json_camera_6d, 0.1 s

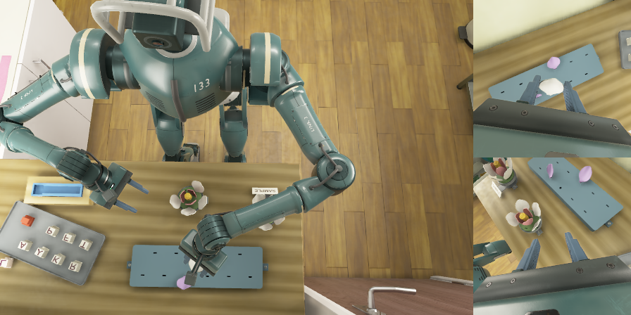R -280 120 942, 53 48 70, -48 85 -22, 50. L -109 288 881, -28 60 75, -80 -58 16, 45. Base. Camera 1087, 0 -26 -97
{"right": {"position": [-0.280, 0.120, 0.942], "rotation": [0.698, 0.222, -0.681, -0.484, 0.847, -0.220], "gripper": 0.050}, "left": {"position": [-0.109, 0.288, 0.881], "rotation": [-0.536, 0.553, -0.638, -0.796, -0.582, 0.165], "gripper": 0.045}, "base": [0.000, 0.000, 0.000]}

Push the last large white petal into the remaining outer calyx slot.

{"right": {"position": [-0.320, 0.134, 0.930], "rotation": [0.551, 0.429, -0.716, -0.732, 0.661, -0.167], "gripper": 0.050}, "left": {"position": [-0.125, 0.240, 0.889], "rotation": [-0.736, 0.319, -0.597, -0.537, -0.812, 0.229], "gripper": 0.038}, "base": [0.000, 0.000, 0.000]}
